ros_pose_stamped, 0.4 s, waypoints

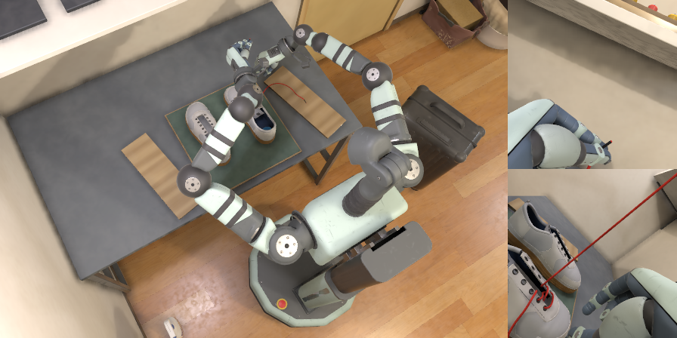R 635 -86 926, 2 30 -95, 19 93 30, 8, tips 13 24 105, 13 54 105, 6 36 63, -8 34 56. L 605 6 1204, 49 -83 -27, -86 -51 -1, 0, tips 11 -36 106, 14 -43 105, 5 -38 57, -8 -35 50. Base. Camera -35 455 2260, 26 -23 -94, -52 -85 6
right_pose: {position: {x: 0.6354, y: -0.0865, z: 0.9256}, orientation: {x: -0.097, y: -0.984, z: -0.152, w: 0.007}}
right_gripper: {position: 0.0083}
right_thumb: {thumb_x: 0.0127, thumb_y: 0.0243, thumb_z: 0.1047}
right_index: {index_x: 0.0132, index_y: 0.0541, index_z: 0.1050}
right_middle: {middle_x: 0.0055, middle_y: 0.0362, middle_z: 0.0627}
right_ring: {ring_x: -0.0085, ring_y: 0.0338, ring_z: 0.0556}
left_pose: {position: {x: 0.6048, y: 0.0055, z: 1.2037}, orientation: {x: 0.690, y: -0.398, z: 0.527, w: 0.297}}
left_gripper: {position: 0.0000}
left_thumb: {thumb_x: 0.0114, thumb_y: -0.0357, thumb_z: 0.1056}
left_index: {index_x: 0.0140, index_y: -0.0426, index_z: 0.1054}
left_middle: {middle_x: 0.0051, middle_y: -0.0375, middle_z: 0.0568}
left_ring: {ring_x: -0.0085, ring_y: -0.0348, ring_z: 0.0505}
base: {forward: 0.0000, left: 0.0000, turn_left: 0.000}

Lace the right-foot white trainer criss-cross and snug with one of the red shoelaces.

right_pose: {position: {x: 0.6354, y: -0.0865, z: 0.9256}, orientation: {x: -0.097, y: -0.984, z: -0.152, w: 0.006}}
right_gripper: {position: 0.0084}
right_thumb: {thumb_x: 0.0128, thumb_y: 0.0243, thumb_z: 0.1048}
right_index: {index_x: 0.0132, index_y: 0.0543, index_z: 0.1050}
right_middle: {middle_x: 0.0057, middle_y: 0.0362, middle_z: 0.0621}
right_ring: {ring_x: -0.0085, ring_y: 0.0338, ring_z: 0.0557}
left_pose: {position: {x: 0.6051, y: 0.0048, z: 1.2071}, orientation: {x: 0.690, y: -0.399, z: 0.527, w: 0.296}}
left_thumb: {thumb_x: 0.0130, thumb_y: -0.0461, thumb_z: 0.1029}
left_index: {index_x: 0.0153, index_y: -0.0342, index_z: 0.1028}
left_middle: {middle_x: 0.0051, middle_y: -0.0373, middle_z: 0.0568}
left_ring: {ring_x: -0.0085, ring_y: -0.0345, ring_z: 0.0502}
base: {forward: -0.0001, left: 0.0000, turn_left: 0.000}
